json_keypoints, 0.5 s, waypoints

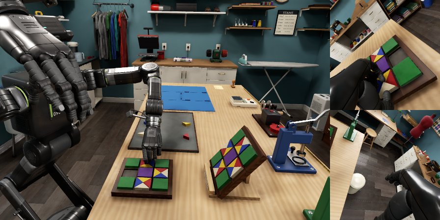R 556 -399 417, 0 0 -100, 100 0 0, 96, tips 15 -12 123, 21 106 124, 4 106 125, -13 107 122, -28 104 102. L 495 14 29, 3 -5 -100, -37 93 -6, 11, tips 17 -28 107, 18 -64 109, 6 -44 69, -10 -41 61, -21 -40 55. Camera 854 -631 540, -38 85 -36, 91 41 2
{"right": {"points": [555.9, -398.8, 537.1, 498.1, -398.5, 417.0, 614.1, -398.6, 417.2], "thumb": [14.9, -12.0, 123.1], "index": [21.1, 105.6, 124.2], "middle": [3.9, 106.3, 125.3], "ring": [-12.5, 106.7, 121.6], "little": [-28.2, 104.3, 102.2]}, "left": {"points": [492.0, 20.0, 149.1, 489.4, 28.4, 28.4, 500.8, -0.6, 30.2], "thumb": [17.4, -27.6, 106.7], "index": [18.0, -64.0, 108.6], "middle": [6.3, -43.5, 68.6], "ring": [-10.1, -41.2, 60.6], "little": [-21.2, -40.5, 55.1]}}

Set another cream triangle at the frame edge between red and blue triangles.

{"right": {"points": [555.7, -398.2, 537.2, 498.0, -398.1, 417.1, 614.0, -398.3, 417.4]}, "left": {"points": [491.1, 21.9, 146.0, 488.4, 30.5, 25.3, 500.0, 1.0, 27.1], "thumb": [17.4, -26.5, 106.7], "index": [17.8, -65.0, 108.5], "middle": [6.2, -43.5, 69.1], "ring": [-10.2, -41.4, 60.4], "little": [-20.7, -40.5, 55.1]}}
